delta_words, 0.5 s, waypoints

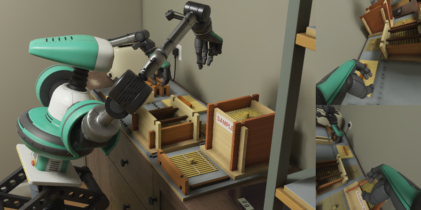R 152 463 1373, -1 100 0, 49 0 87, 31, tips 15 24 124, 24 70 125, 6 69 125, -10 40 66, -21 39 59. L 3 695 1789, -8 99 -6, -92 -5 40, 20, tips 15 -30 124, 23 -65 125, 6 -65 126, -10 -40 66, -21 -39 60. Base. Camera 842, 0 41 91, 100 0 0

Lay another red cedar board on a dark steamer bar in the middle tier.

R right 0 open 1t500500500i500500500m500500500r500500499l500500500 L left 7 down 23 away 177 tipnear 3 ccw 33 tipleft 5 close 1t500500500i500500500m500500500r500500499l500500500 B500500500
